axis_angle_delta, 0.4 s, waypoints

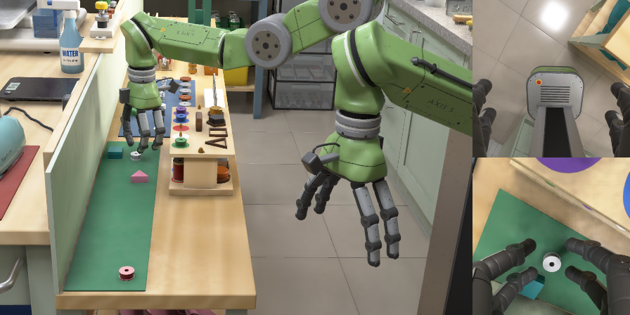R 338 -655 39, 0 0 -100, 2 100 0, 31, tips 18 -24 147, 18 24 146, -18 24 147, -18 -24 146. L 387 38 162, 0 0 -100, 0 -100 0, 126, tips 18 74 147, 18 -74 147, -18 -74 147, -18 74 147. Base. Camera 1023 626 636, -55 -74 -40, -81 58 4

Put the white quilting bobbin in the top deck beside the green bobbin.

right position: 0.0 0.0 -0.6; rotation: -0.67 -0.71 -0.22 0.2; gripper: 3.1; thumb: 0.0 0.0 0.0; index: 0.0 0.0 0.0; middle: 0.0 0.0 0.0; ring: 0.0 0.0 0.0
left position: 0.0 0.0 0.0
base: 0.0 0.0 0.0
